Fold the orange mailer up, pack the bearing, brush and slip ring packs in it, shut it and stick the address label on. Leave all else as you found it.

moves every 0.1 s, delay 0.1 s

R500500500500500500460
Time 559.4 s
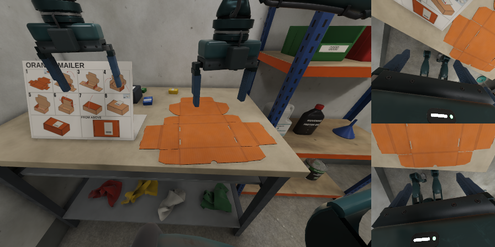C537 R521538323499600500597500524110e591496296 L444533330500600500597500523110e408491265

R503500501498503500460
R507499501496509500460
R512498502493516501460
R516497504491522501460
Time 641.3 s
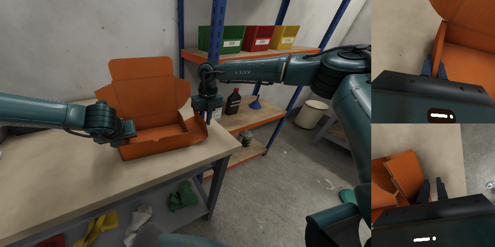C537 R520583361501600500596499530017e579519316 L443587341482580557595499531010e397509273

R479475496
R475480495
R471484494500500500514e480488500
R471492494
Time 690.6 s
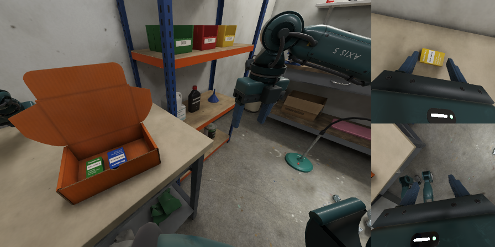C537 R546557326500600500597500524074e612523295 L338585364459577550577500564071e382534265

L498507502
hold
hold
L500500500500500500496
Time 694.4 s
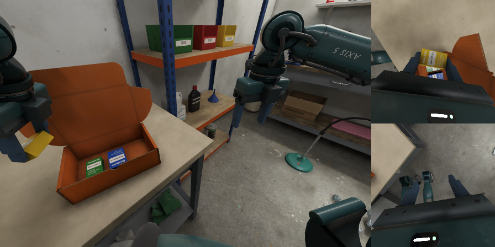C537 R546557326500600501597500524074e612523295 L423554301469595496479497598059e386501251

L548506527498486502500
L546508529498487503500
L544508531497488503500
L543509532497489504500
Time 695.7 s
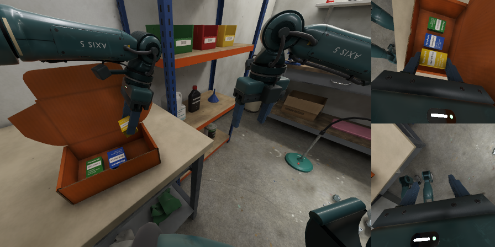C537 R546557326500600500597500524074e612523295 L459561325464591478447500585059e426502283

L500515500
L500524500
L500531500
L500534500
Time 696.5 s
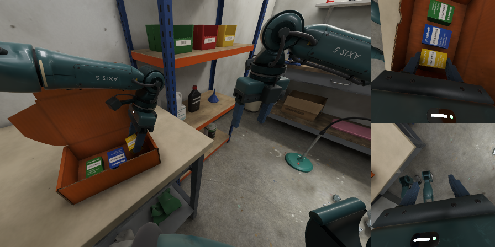C537 R546557326500600500597500524074e612523295 L459583325464591478447500585059e425513288

L501514500e503504503
L500506500
L500505499500500500510
L499504499500500500509
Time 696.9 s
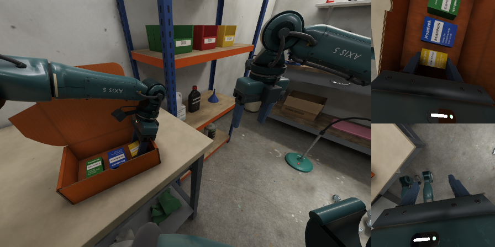C537 R546557326500600501597500524074e612523295 L459588325464591478447500585059e426514289

hold
hold
hold
hold
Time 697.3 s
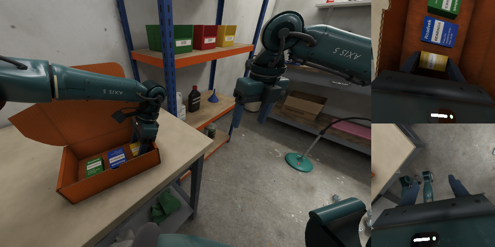C537 R546557326500600500597500524074e612523295 L459589325464591478447500585068e426514289

L500491500
L500481500
L501469500
L501462500
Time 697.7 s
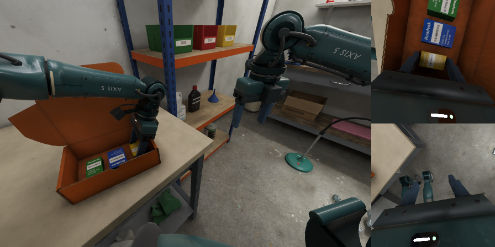C537 R546557326500600500597500524074e612523295 L459584325464591478447500585068e425511288

L500458500
L500459500
L500466500
L500476500
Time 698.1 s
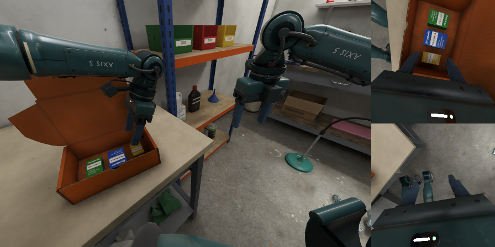C537 R546557326500600500597500524074e612523295 L459567325464591478447500585068e426504284

L500487500
hold
hold
hold
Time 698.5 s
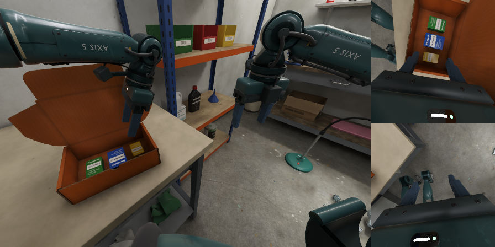C537 R546557326500600500597500524074e612523295 L459562325464591478447500585068e426503284

B499500505
B495498517
B489496535
B484494551
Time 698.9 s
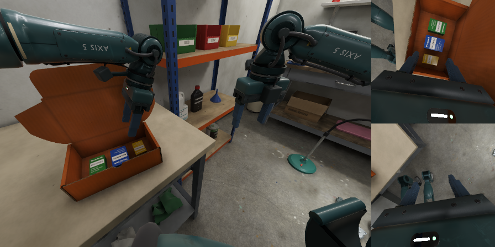C537 R546557326500600500597500524074e612523294 L459562325464591478447500585068e426503285

B481493562
B479493566
B480493564
B483493556
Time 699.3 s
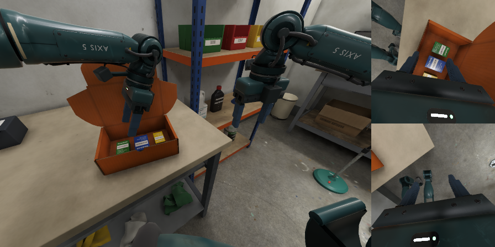C537 R546557326500600500597500524074e612523295 L459562325464591478447500585068e426503284

B487495543
B493497525
hold
hold
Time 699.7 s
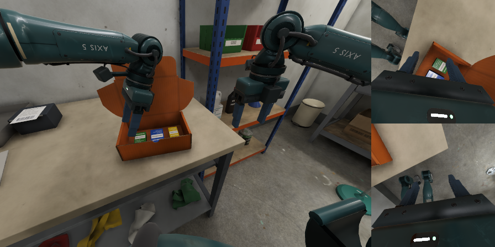C537 R546557326500600501597500524074e612523296 L459562325464591478447500585068e426503284

hold
hold
hold
hold
R497500505497504502494 L491496501502500496500
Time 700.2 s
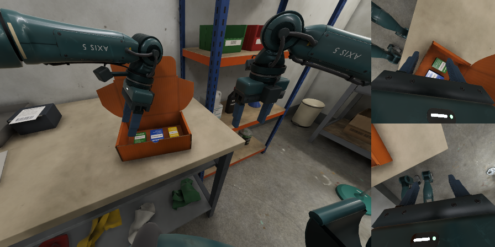C537 R546557326500600500597500524074e612523295 L459562325464591478447500585068e426503284

R493499510493509505500 L480491501504500491500
R488499517488514508500 L466485502507501486500
R485498521485518510500 L458482503509501482500
R483498524483520510500 L454479504509501480500
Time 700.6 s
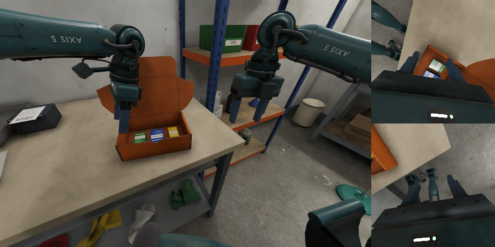C537 R542557331491599488599510508068e608524299 L449557326478596485448501586068e408502275

R482498525483520511500 L454480505509501480500
R483498525483520511500 L455482509510501479500
R483497525484520511500 L459485514511501478500
R482497526484520511500 L471492518512501476500e471521480
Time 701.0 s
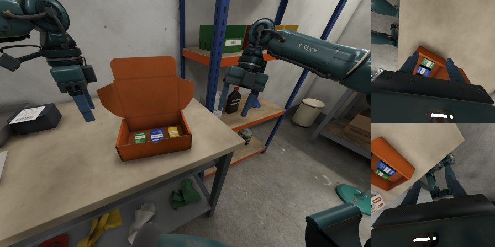C537 R536556340472592472595522479068e603525304 L432550328504600497450504587068e393506265

R482497527484520511500 L484497520512501475500e478521486
R483496527483520511500 L492501523512501475500
R483495527483520511500 L494503525512501475500
R483496527484520511500e486508511 L495504527513501474500
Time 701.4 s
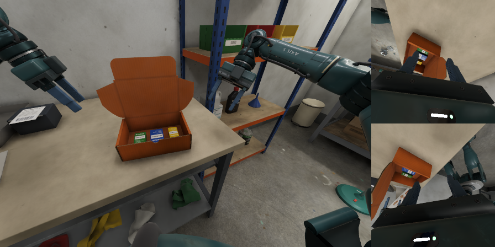C537 R528555353446575461578527443068e595529311 L423548338544589515454507589068e381518258

R483496528484520511500e486507510 L495504528513501474500
R483496529484521511500 L495504528513501474500
R483496529483521511500 L496504528513501474500
R483496529483520511500 L495503528513501474500
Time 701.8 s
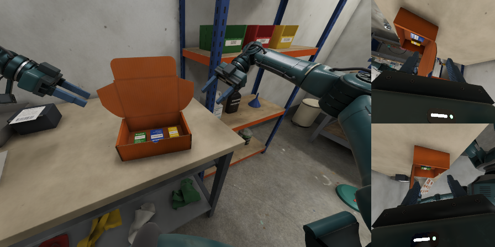C537 R521553365424555465553521418068e589533315 L421549350573562528459508591068e379531261

R483495530484520511500 L495502527512501475500
R484495531484520511500 L495502522510501480500
R485495530484519510500 L497501515508501486500
R488497524487516509500 L498500508504500492500
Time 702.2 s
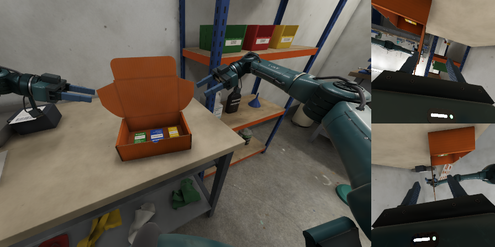C537 R514551377409534478525504403068e585538317 L419550360589530534462506592068e383542268

R491497518491512507500
R496499509495507503500
R499499503
L500501500
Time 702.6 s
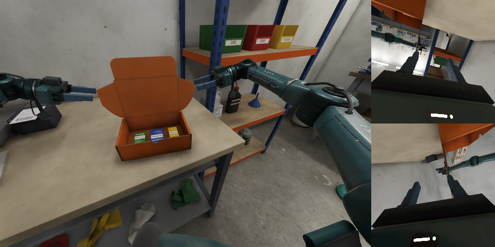C537 R511550384404525488510494401068e584540318 L419550361590525535463506592068e384543268

hold
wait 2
L501500500
L501499500
hold
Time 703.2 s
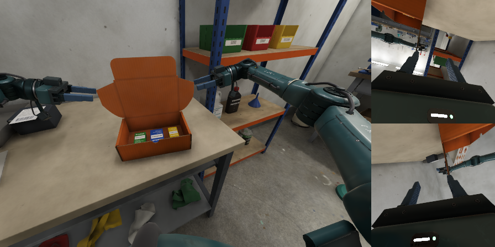C537 R511550384404525489510494401068e584540318 L419550361590525535462506592068e384543268

hold
hold
R495500496 L509498500
R490499493 L517496500500501500500
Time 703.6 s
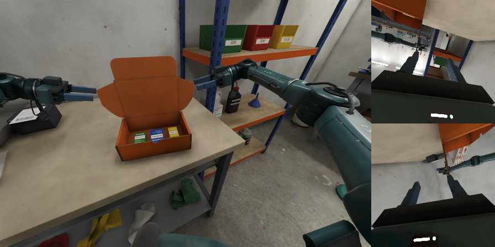C537 R511550384404525489510494401068e584540318 L419550361590525535462506592068e384543268

R489499493 L517496499
R491499495 L512498500
R494500496 L507500500
hold
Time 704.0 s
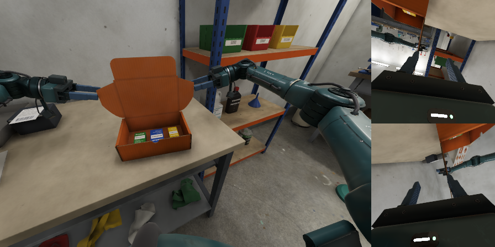C537 R508550382404526489510494401067e586540317 L424549361590525534463506593068e383543267

hold
hold
R494500497 L506500499
R495500494 L507499497
R495499489500498501500 L509499493500502500500
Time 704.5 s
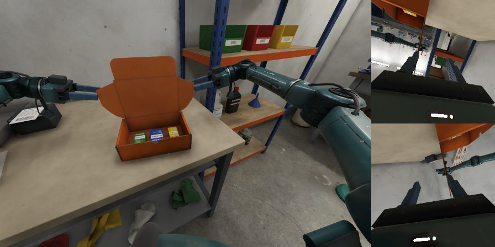C537 R508550381404525488511494401068e587540316 L424549360591525534464506593068e382543266

R493499485500496501500e504496499 L513499490500504499500
R490499482499494501500e502497499 L518499488500506499500e496499496
R487499481500494500500 L521498488501506499500e499497497
R490499487500496500500 L515499492500504500500
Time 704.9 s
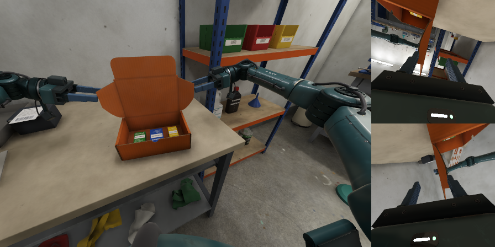C537 R507549376405524483516494402068e589539316 L428548356593525529469506595068e381543265

hold
L501500500500500500500
hold
R497500498500500500507 L503500500500500500507
R490500491500498500500 L512500497500502500500
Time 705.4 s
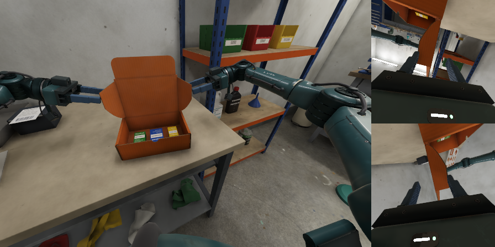C537 R505549373405524479520494402068e589540316 L431548354594524525473506596068e381542265

R483500484500496500500 L523499494500504500500
R477499483 L529499496
R474500487 L529499501
R473500493 L526500507
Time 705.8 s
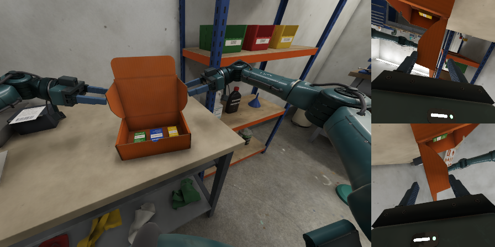C537 R498549367406524476524494403075e588540316 L440548352594525522476506597075e382543266

R474501499500500500484 L524500511500500499483
R477501501 L520501511
R481501501500500500472 L516501510500500500474
R485501503 L512501510
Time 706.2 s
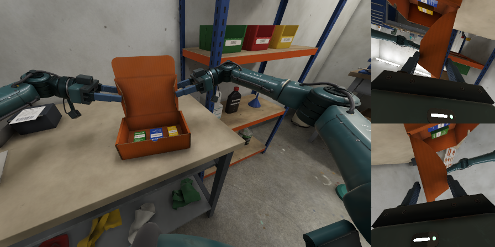C537 R488549366406524475524494403058e582540318 L450548356595524521477506597056e386543271

R489501504500501500475 L508501509500500500477
R493501504 L505501507
R496500502500500500490 L501500504500499500478
R498500499500500500490 L501500500
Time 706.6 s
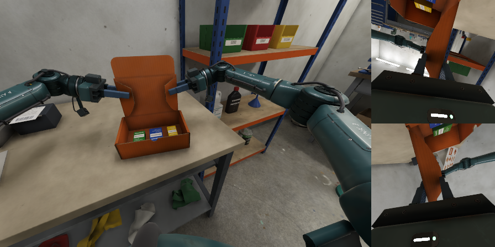C537 R484549367406524476524494403027e579540319 L453548359595524521477506597025e388543274

R500500496500500500490 L501500496500500500479
R501500496500500500490
R501500499500500500482 L500500499500500500500
hold
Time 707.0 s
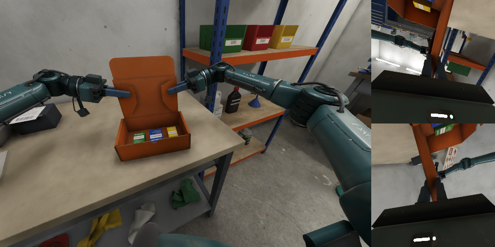C537 R484549366406524476524494403012e580540319 L453548358595524521477506597009e388543273

L499499501
hold
R500499499500500500500 L499500501501498501500
R501500495505500501500 L500500497506498502500
R502500490510500502500 L502500493511498503500
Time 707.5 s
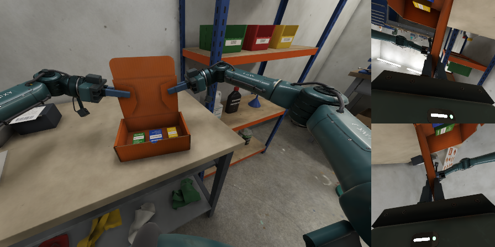C537 R484549366406524475524495403007e581540319 L453548358595524520478505597008e387543272

R503500489512500503500 L502500491512498503500
R503501489511500503500e515499494 L502501492511498503500
R502502490511500503500 L502502493511498503500e490500488
R502502490510500503500 L501502493511498503500
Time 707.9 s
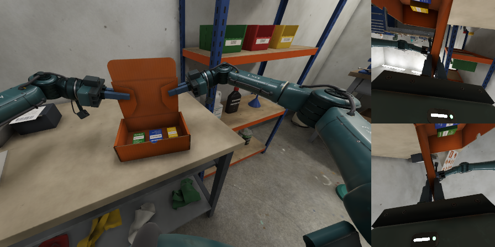C537 R485549363405524479524510403007e586540317 L454548354594524523478490597008e384544269

R502502491510500503500 L501502493511498503500
R502503491510500503500 L501503494511498503500
R502503491510500503500 L501503494511498503500
R502504490510500503500 L502503493511497503500
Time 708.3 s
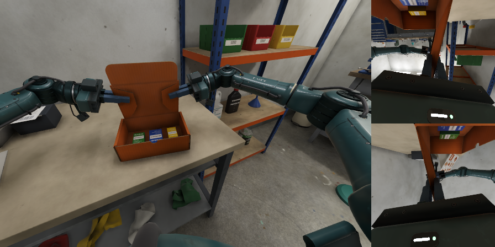C537 R485550359404524483523526406007e591541315 L455549351594523527479475594008e381545264

R502505488513500504500 L502505491514497504500
R503507486517500505500 L503507489517498505500
R503509485518500505500 L503508489519498505500
R503510486517499505500 L503509489518498505500
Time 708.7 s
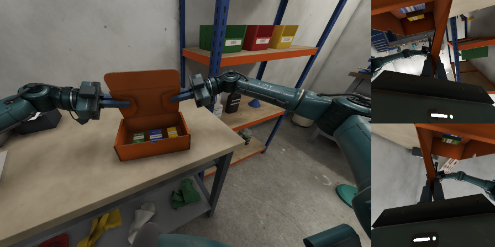C537 R487552354403522489521548415007e598546311 L456551346592521532481453586008e376550258

R502510487515499504500 L503509491516498504500
R502509489513499504500 L502508493514498503517
R501506493508499503500 L501505497509498502500
hold
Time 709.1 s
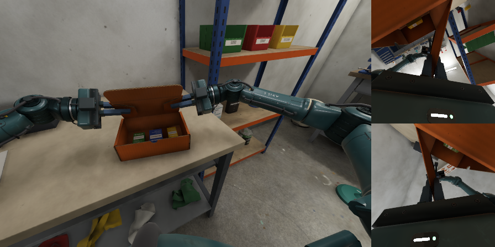C537 R488555350402518493518566427007e601550308 L457555342591518538483434573017e375553253

hold
L499500499
L490500497
L477500494
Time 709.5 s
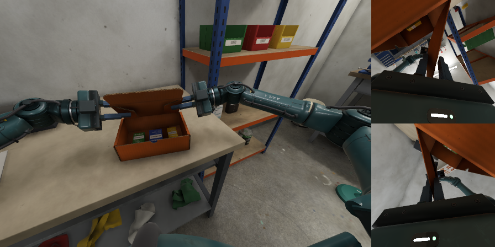C537 R488555350402518493518567428007e601550308 L457555342590518539483433572026e374553253

L461499491e491496480
R500502499500500500500 L454495489500499501529
L463485492498493507500
L480476496496487514500
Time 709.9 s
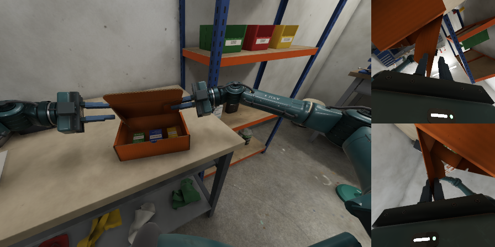C537 R488555350402518493518567428007e601550308 L443554338590518539482433572031e371552245

L495468501495483519500
L503464503495481520500
L507461504495481521500
L508462504495480521500
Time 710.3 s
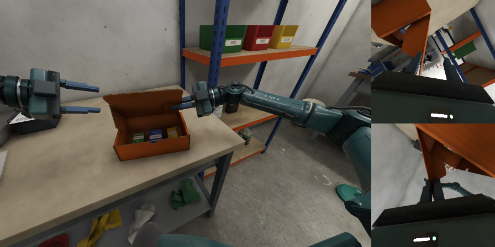C537 R488555350402518493518567428007e601550308 L439540338569545557483433572055e370534241

L515467505494480521500
L523474505495480520500e526447527
L535485505495480520500
L544493504495480520500
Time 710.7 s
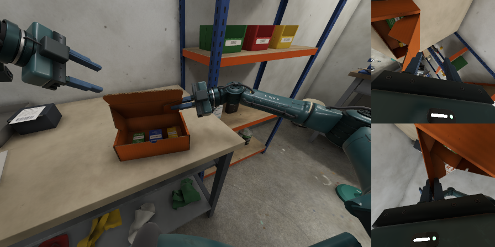C537 R488556350402518493518567428007e601550308 L446528340533565568483433573055e380512252

L549498504495481520500
L548498503496482519500
L540499502497485515500
L530499501497489511500
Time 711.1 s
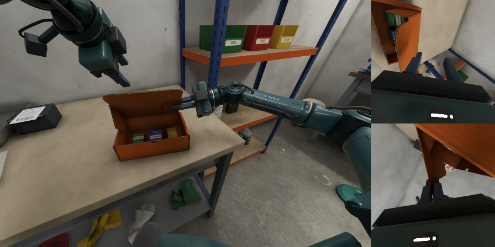C537 R487556350402518493518567428007e601550308 L466527341495574567483433572055e406494267

L515500501498494506500
L506500500
hold
hold
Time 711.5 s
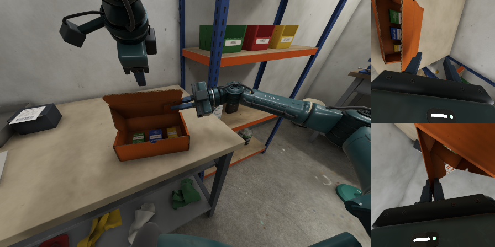C537 R488556350402518493518567428007e601550308 L472527341484574565482433572055e414492270

L498514492500501500500e493500496
L497526484500502500500
L498524484
L501516489
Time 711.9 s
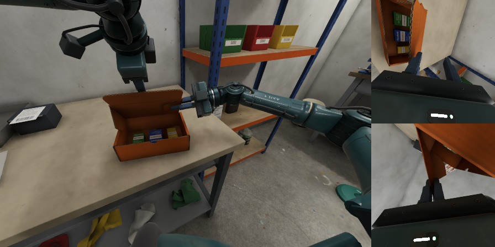C537 R488556350402518493518567428007e601550308 L471533337485574566484433572054e410493268

L501516493
L501520494
L500525497
L499528500
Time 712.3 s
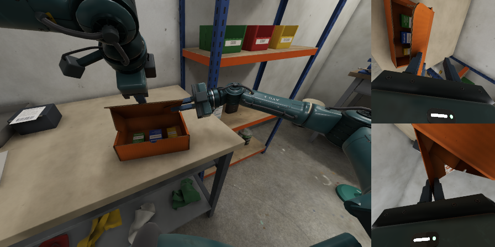C537 R488557349402519492519568429007e601550308 L472539333485574566483432572054e410494269

L498529504
L498526505
L498522506
L498516506
